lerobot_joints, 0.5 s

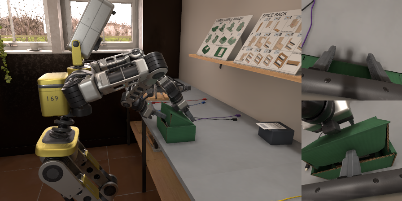R joints 111 5 -127 127 33 -87 144, 433 -13 110, 87 6 -48, -1 -99 -14, 0. L joints 108 7 -125 83 72 -53 -92, 589 17 85, 60 0 -80, -1 -100 0, 70. Torso joints 348. Base. Camera 141 -1064 511, 20 94 -28, 98 -21 1
{"right_j1.pos": 110.8, "right_j2.pos": 5.1, "right_j3.pos": -126.8, "right_j4.pos": 127.4, "right_j5.pos": 32.6, "right_j6.pos": -87.0, "right_j7.pos": 143.9, "right_grip.pos": 0, "left_j1.pos": 107.7, "left_j2.pos": 6.9, "left_j3.pos": -124.8, "left_j4.pos": 82.8, "left_j5.pos": 72.0, "left_j6.pos": -52.6, "left_j7.pos": -92.5, "left_grip.pos": 64, "t1.pos": 348.0, "forward.pos": 0.0, "left.pos": 0.0, "turn_left.pos": 0.0}

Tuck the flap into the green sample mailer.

{"right_j1.pos": 108.5, "right_j2.pos": 7.4, "right_j3.pos": -126.2, "right_j4.pos": 128.8, "right_j5.pos": 30.8, "right_j6.pos": -88.2, "right_j7.pos": 141.8, "right_grip.pos": 0, "left_j1.pos": 107.5, "left_j2.pos": 7.1, "left_j3.pos": -125.4, "left_j4.pos": 86.0, "left_j5.pos": 63.7, "left_j6.pos": -53.2, "left_j7.pos": -85.0, "left_grip.pos": 64, "t1.pos": 347.9, "forward.pos": 0.0, "left.pos": 0.0, "turn_left.pos": 0.0}
